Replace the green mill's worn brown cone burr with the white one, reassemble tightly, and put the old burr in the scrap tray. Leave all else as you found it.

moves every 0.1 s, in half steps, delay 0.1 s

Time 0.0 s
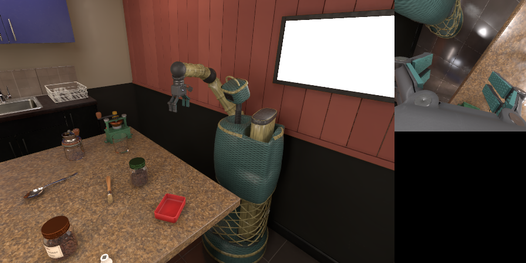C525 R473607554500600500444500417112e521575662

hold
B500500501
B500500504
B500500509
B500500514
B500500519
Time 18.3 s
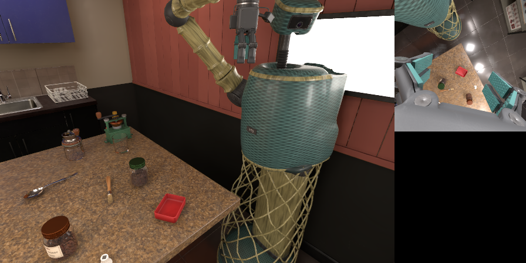C525 R530527431501600500486500401112e472484537

R391538568501540502500
R393538569503540500500
R395536570501538502500
R395536570501538502500
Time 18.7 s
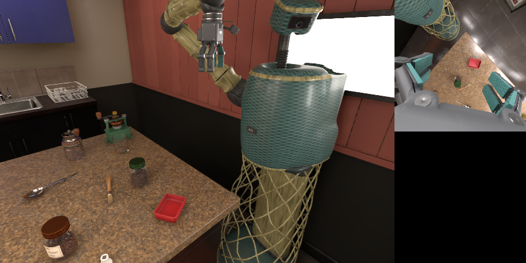C525 R506535446501600500458500409112e465492559

R394536573501538502500
R394536573501538502500
R397538573501538502500
R397538573501540502500
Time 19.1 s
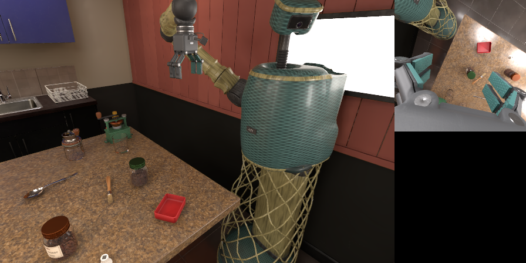C525 R484544462501600500434501425112e462503580

R399538575501540502500
R400536576501538502500
R400538576501538502500
R400538576501538502500
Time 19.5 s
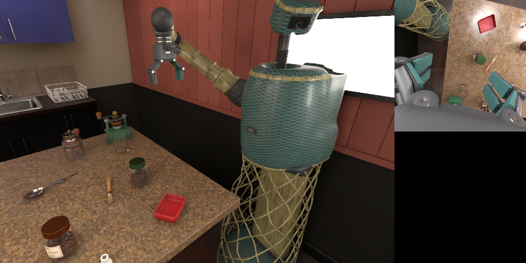C525 R462552479501600499415501448112e461515598

R401538578501538502500
R401538581503540503500
R402538582503540503500
R404538581501538502500
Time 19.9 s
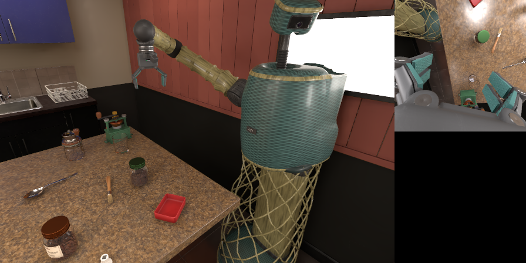C525 R440561496501600500403501474112e463527613

R402538582501538502500e508560551
R403540584501538502500
R405540585501540502500
R407538586503540503500
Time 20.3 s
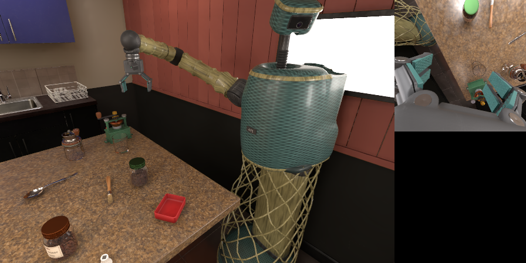C525 R419570515502600499400502503112e465540623

R407538586503538503500
R409540587501538502500
R409540587501540502500
R408540590503540503500
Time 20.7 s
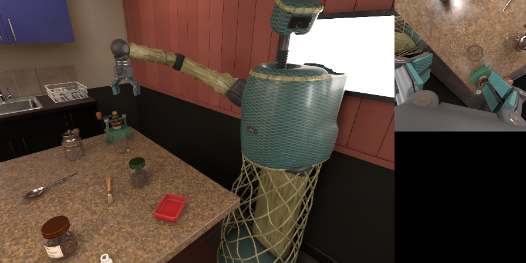C525 R400580534502600499405502532112e468548630

R410538592503538503500
R412538592501538502500
R412538592501538502500
R415538589503538503500
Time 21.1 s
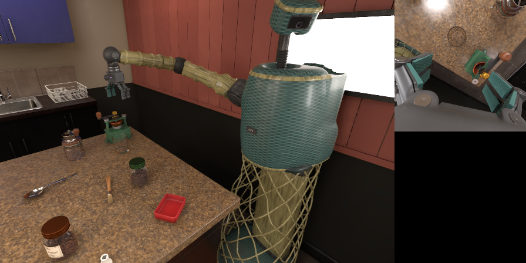C525 R381589554502600499418502558112e469554633

R422534584503536503500
R434528571503530503500
R449520554503522503500
R465510533503514503500
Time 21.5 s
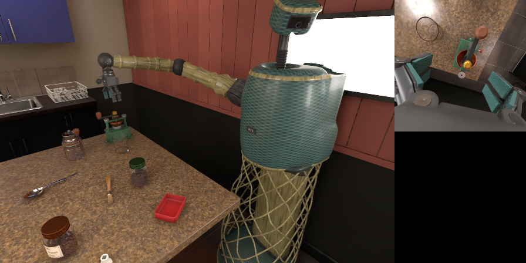C525 R366597570501600499433501575112e468555632

R480502516503510503500e493506495
R494496502
hold
hold
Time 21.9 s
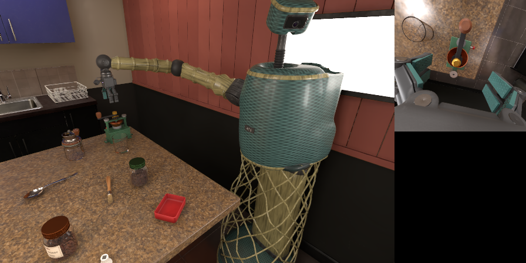C525 R362598574500600500437500578112e467556632

hold
hold
R507494489500500500500
R505496491500522500460
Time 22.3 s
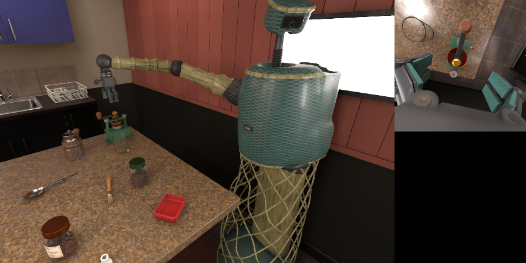C525 R363597573500600500437500577112e467555632

R505498491500562500460
R505502493500592500460
R503502495502600499460
R502504496502602499479
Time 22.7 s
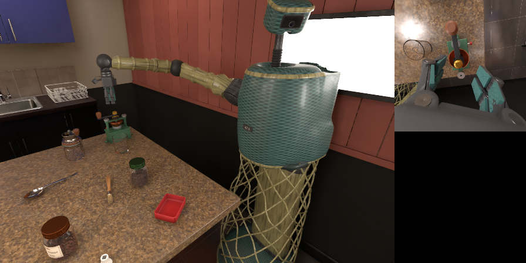C525 R363597573500600500490500600057e467554632

R502502496500602500500
R502504499500602500500
R502504499499602498500
R502506499499602498500
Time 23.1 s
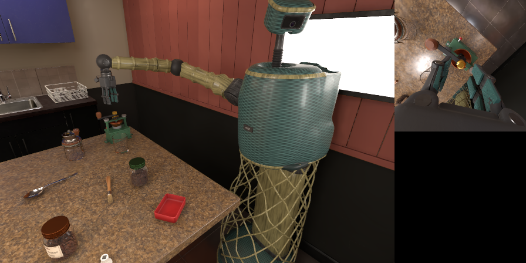C525 R363598572500600500562500579048e468554631

R500506500500602500500
R500506500502600499500
R501504502502600499500
R500504500500596500500
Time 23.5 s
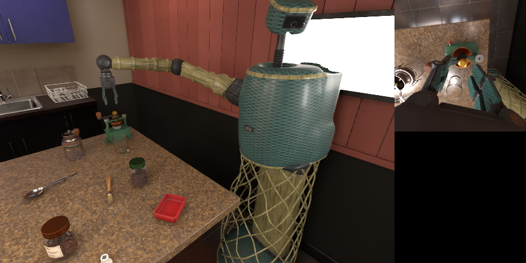C525 R363599572500600500599499515048e468553631

R500504500500564500500
R501502502500524500500
R501502502500504500500
hold
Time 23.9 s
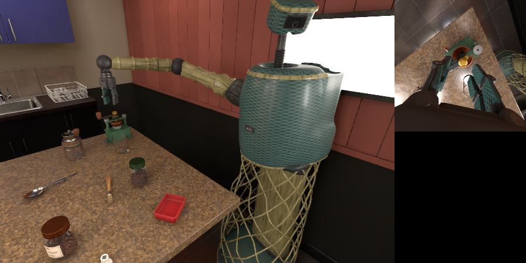C525 R363599572500600500599500487048e468553632

hold
R500502500
hold
R502504499
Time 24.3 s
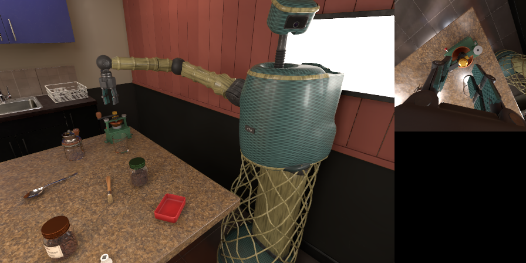C525 R363599572500600500599500487048e468553632

hold
hold
hold
R507520499500504500493
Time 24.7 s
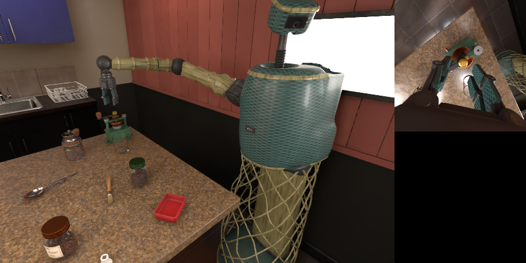C525 R363599573500600500599500487048e468553632

R513544497500506500500
R513560497500506500500
R512562498500506500500e506532513
R509554498500504500500e503530510
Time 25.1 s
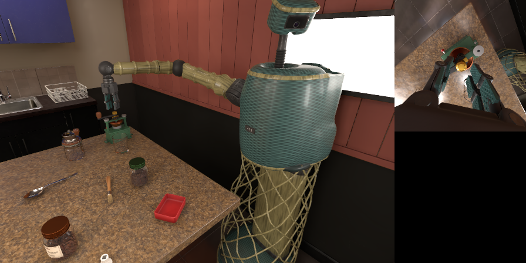C525 R365611572500600500598500482041e469558634

R504540499
R503528497
R503520497
hold
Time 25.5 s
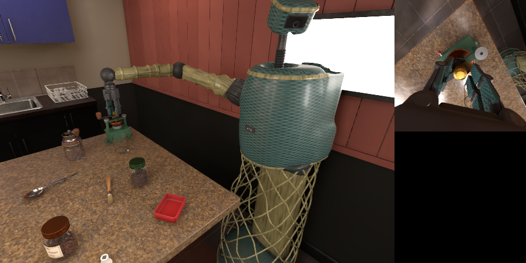C525 R365617573500600500598500482041e469560635

hold
R503498497
R502488499500502497500
R500486500502512499500
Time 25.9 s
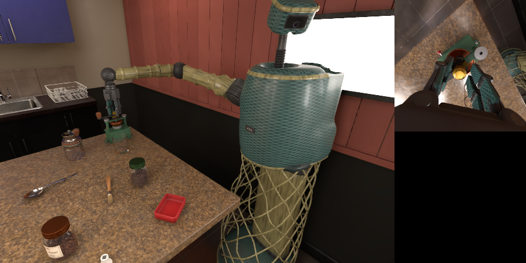C525 R366616572500600500598500481041e469561635

R502492499502528499500
R503498497500556500500
R502500499500580500500
R502500499500560500500
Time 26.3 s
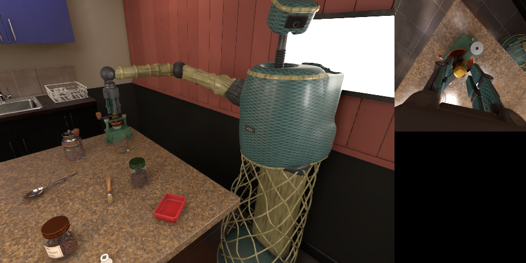C525 R365615573500600500584500445041e469560635

R503500497500524500500
hold
R503500497500500500460
hold
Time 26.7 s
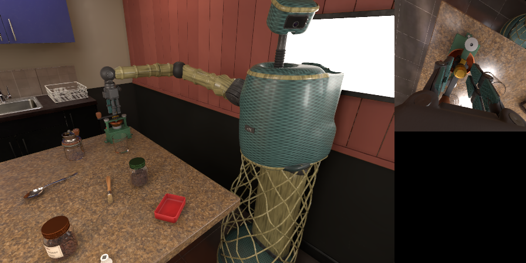C525 R365615573500600500577500436040e469560635

hold
hold
R503498497500496500500
R503498497500466500500
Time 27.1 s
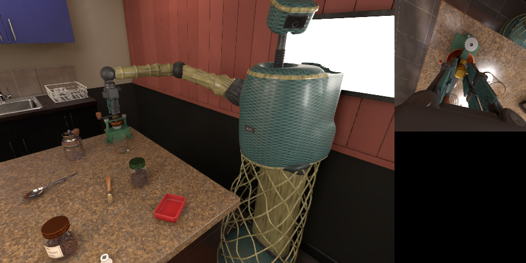C525 R366615573500600500578500437024e469560635

R503498497500432500500
R502498496500410500500
R502498496500402500500
R502498496500398500500
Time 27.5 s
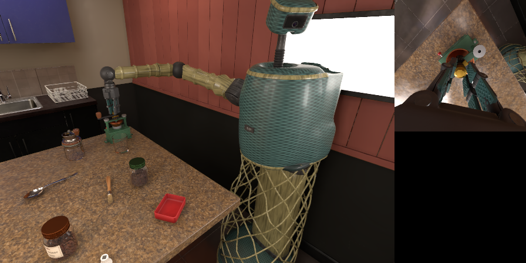C525 R365615573500600500600500493024e469559634

R502498496500398500500
R503498497498398501500
R503498497498398501500
R503498497498398501500
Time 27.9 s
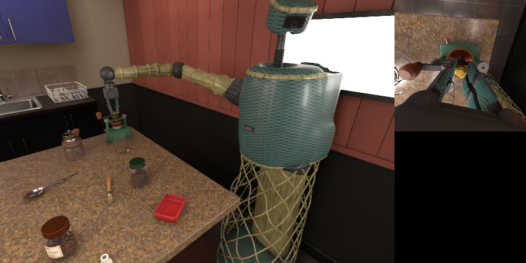C525 R365615573501600500577499564024e469559634

R502498496498398501500
R503498495498398501500
R505498496498398501500
R505498496498398501500
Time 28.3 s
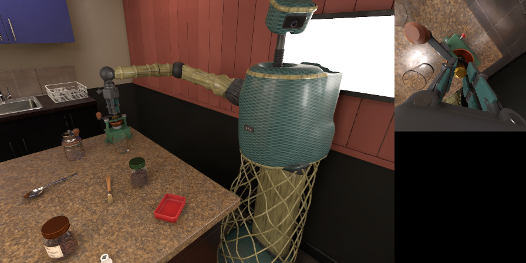C525 R365615572500600501512499599024e469559634

R505498496498398501500
R505498496497398500500
R505498496497398500500e501518504
R503498497497398500500
